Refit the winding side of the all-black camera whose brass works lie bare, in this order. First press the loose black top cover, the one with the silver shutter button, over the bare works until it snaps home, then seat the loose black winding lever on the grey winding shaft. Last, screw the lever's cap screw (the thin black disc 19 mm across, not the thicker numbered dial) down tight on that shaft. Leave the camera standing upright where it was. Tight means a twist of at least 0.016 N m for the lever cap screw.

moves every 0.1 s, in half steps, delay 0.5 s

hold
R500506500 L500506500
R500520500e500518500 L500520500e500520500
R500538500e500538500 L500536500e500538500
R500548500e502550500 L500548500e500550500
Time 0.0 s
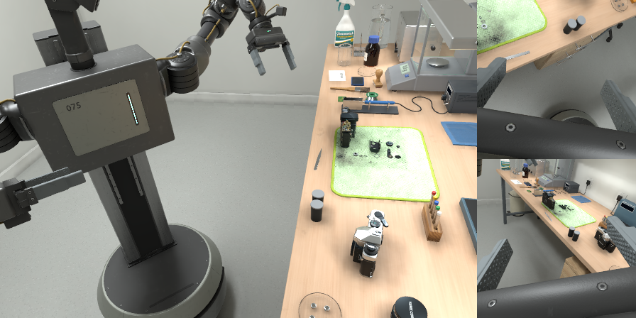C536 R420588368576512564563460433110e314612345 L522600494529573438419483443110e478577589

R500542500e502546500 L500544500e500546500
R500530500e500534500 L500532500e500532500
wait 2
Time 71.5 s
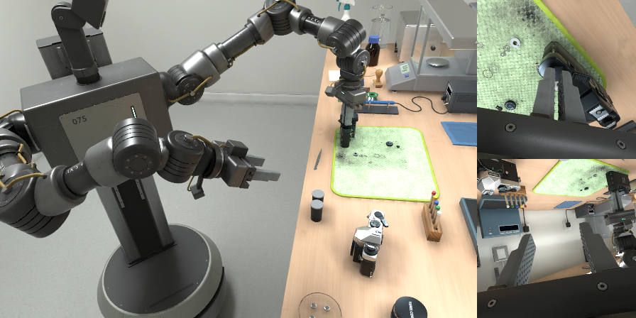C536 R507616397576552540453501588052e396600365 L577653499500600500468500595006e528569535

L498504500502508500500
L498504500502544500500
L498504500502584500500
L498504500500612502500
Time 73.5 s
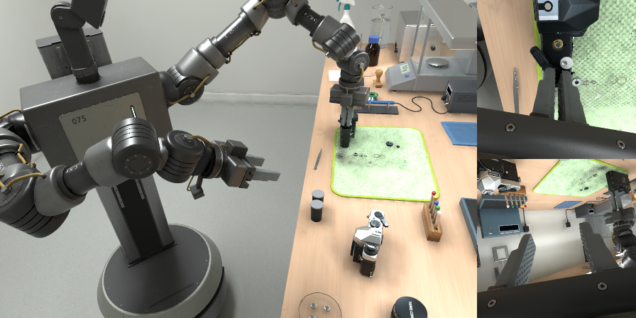C536 R507616397576551540453501588052e396600365 L577654499500600499578500437006e524554522

L498504502500622500500e493484460
L498504502500620500500
L498504502502620500500
L500504502502620500500
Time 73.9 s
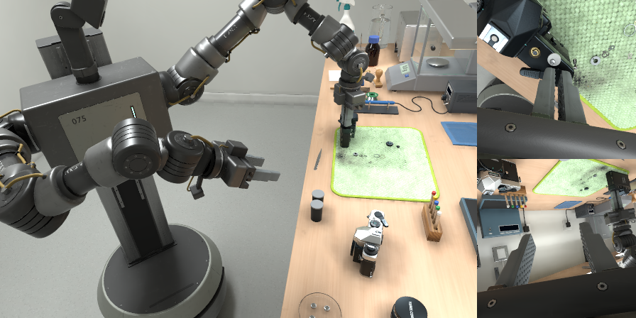C536 R507616397576551540453501588052e396600365 L577654499500600500511500401006e522550517

L500504502502620502500e499496474
L498504502500622502500e502500490
L500504502500620500500e500500494
L500504502500620500500e500500498
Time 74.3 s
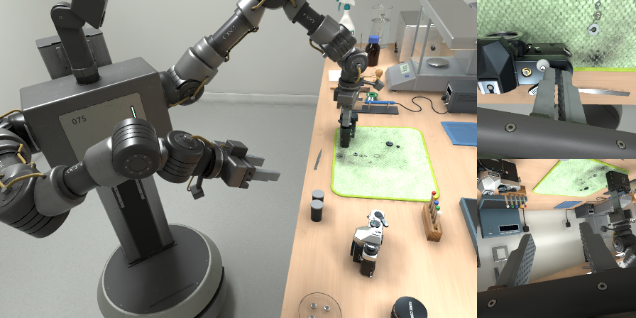C536 R507616397576551540453501588052e396600365 L577654499500600500438500422006e521547510

L500504502502622500500e502502498
L500504502502620500500
L500504502500614500500e500498484
L498504502500576500500
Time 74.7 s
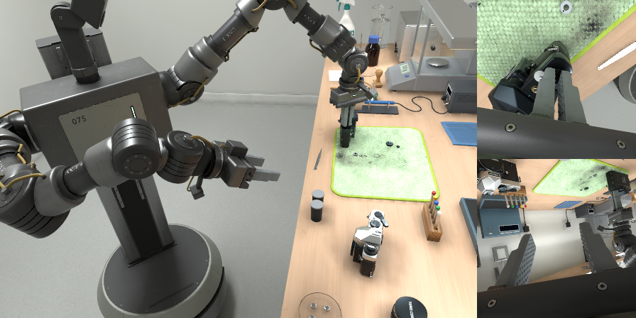C536 R507616397576551540453501588052e396600365 L577654499500600500402500479006e521547507

L498504502500538502500
hold
hold
hold
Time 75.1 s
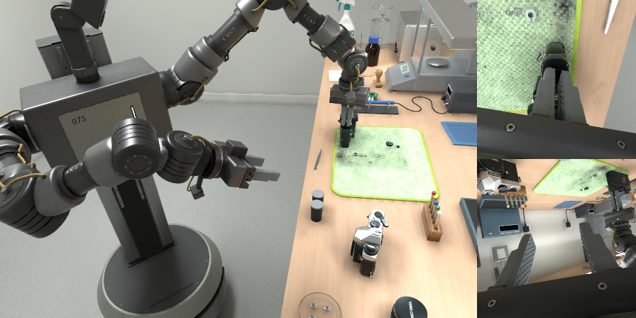C536 R507616397576551540453501588052e396600365 L577654499501600500420500560006e521546505

L500498502502498500500
L500494504502492500518
L500492504502460500500e499500528
L498494502500424498500e501506544
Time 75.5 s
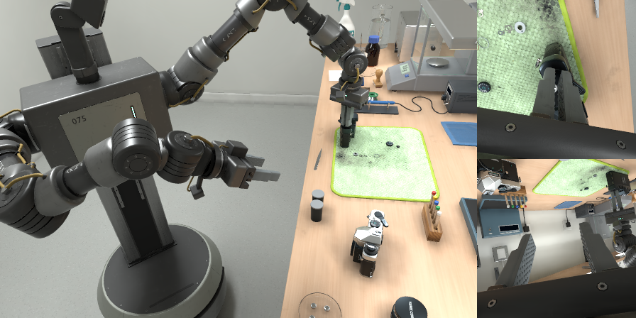C536 R507616397576551540453501588052e396600365 L577654499500600500432500573006e521546504

L498498500500398500500
L500500500500396500500
L500500498500430500500
hold
hold
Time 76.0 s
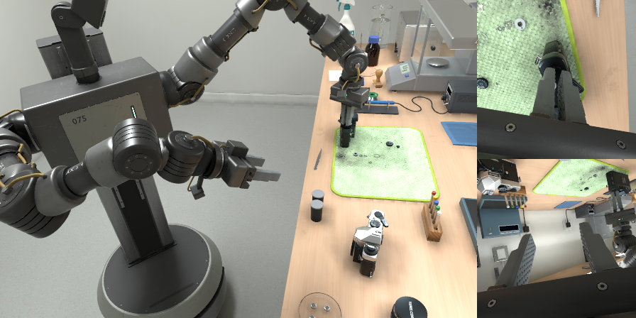C536 R507616397576551540453501588052e396600365 L577654499500600501421499562006e520546508

L500498500500500500500
hold
hold
hold
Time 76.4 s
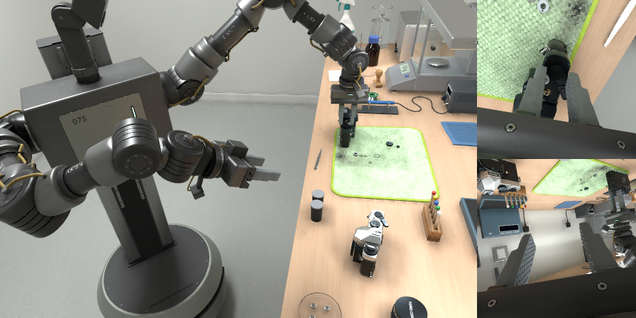C536 R507616397576552540453501588052e396600365 L577654499500600500401500510024e521548513

L500502500
L500504498
L500508498
L500510498
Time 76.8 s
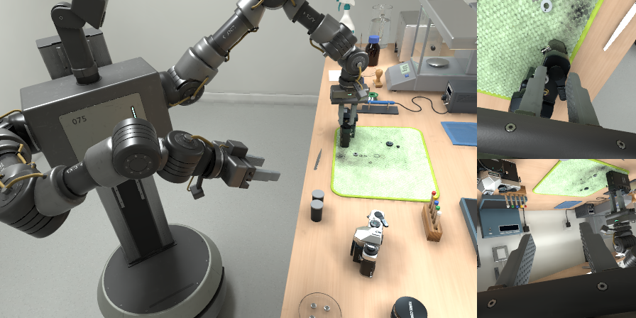C536 R507616397576551540453501588052e396600365 L577653499500600500400500510024e521548512

hold
hold
hold
L498500500500500498495
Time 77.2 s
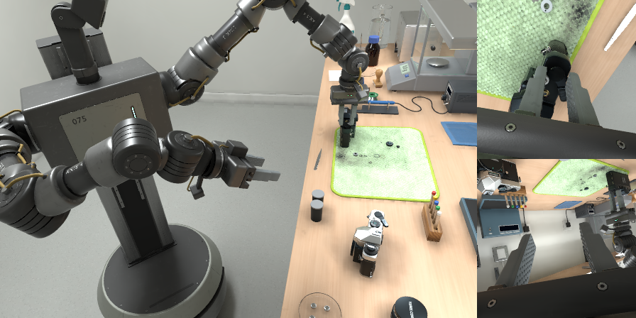C536 R507616397576551540453501588052e396600365 L577654499500600500400500510024e521548512

hold
hold
L500500500500500500495
hold
hold
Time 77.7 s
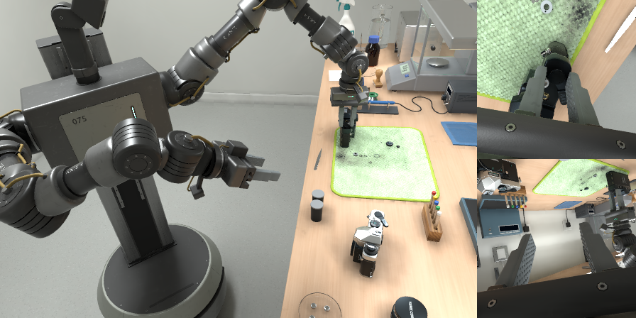C536 R507616397576551540453501588052e396600365 L577655499500600501400500510024e522549512

L500500500500504500500
L500500500500512500495
L500500500500520500500
L500500500500526500500
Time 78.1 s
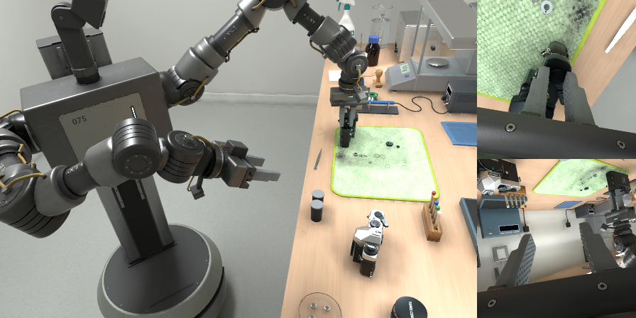C536 R507616397576551540453501588052e396600365 L577655499501600500400500510018e522548512

L500500500500526500500
L500500500500526500500
L500500500500520500500
L500500500500512500500
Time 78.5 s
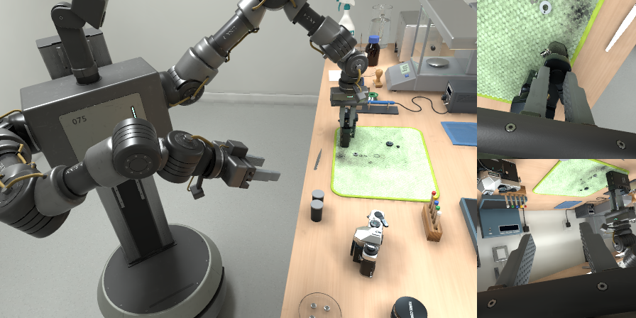C536 R507616397576551540453501588052e396600365 L577655499501600500401500516018e521548512

hold
hold
L500500500500500500510
L500500500500500500508
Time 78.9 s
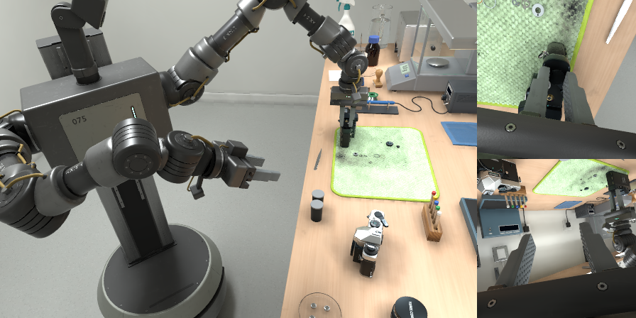C536 R507616397576551540453501588052e396600365 L577655499500600500405500530017e521548511

hold
hold
L498498500
L498490500
L498478500500500498500
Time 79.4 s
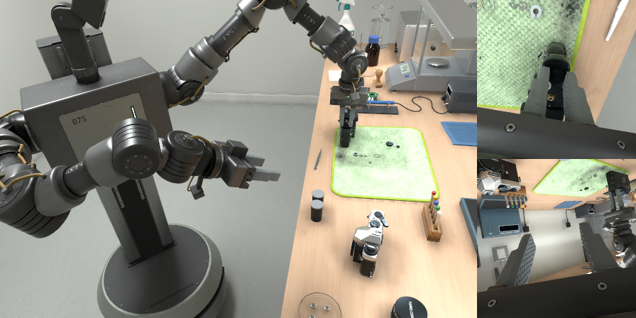C536 R507616397576551540453501588052e396600365 L577655499500600500406500533017e521548510

L498454500500500488500e473470527
L494432500500500476534e453456551
L486418500499500466500e437448573
L476418502499500462500e430454579
L468420503499500460500e428462586
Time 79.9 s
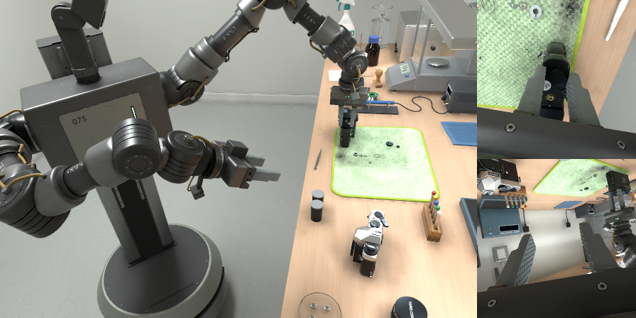C536 R507616397576551540453501588052e396600365 L577655499500600500406500533025e521547510

L464426501499500462500e432474585
L466438501499500468500e444486575
L470454501500500476500e461498557
L482476500502500486500e479502532
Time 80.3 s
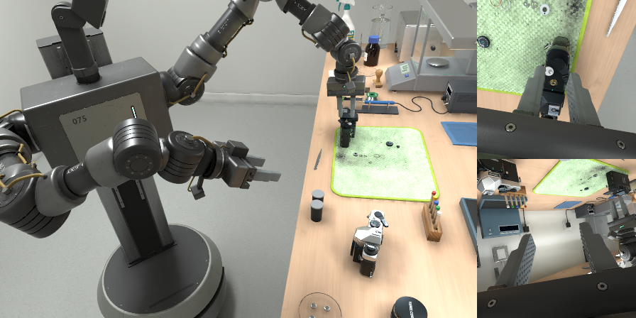C536 R507616397576551540452501588052e396600365 L575642499516599500407515533040e510538522

Le492502512
L500500500
hold
hold
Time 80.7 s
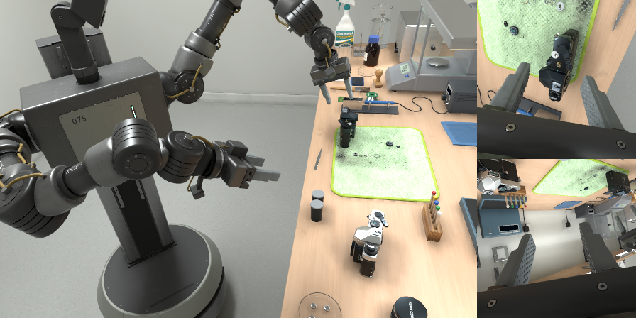C536 R507616397576551540452501588052e396600365 L569629499539592499413537533059e499535537

hold
hold
hold
hold
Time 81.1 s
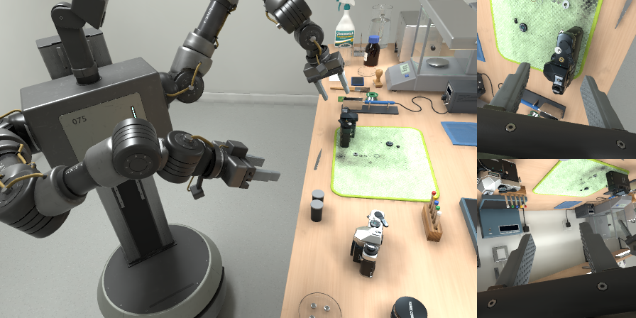C536 R507616397576552540453501588052e396600365 L568627499543590500415540533059e498535538

hold
hold
hold
hold
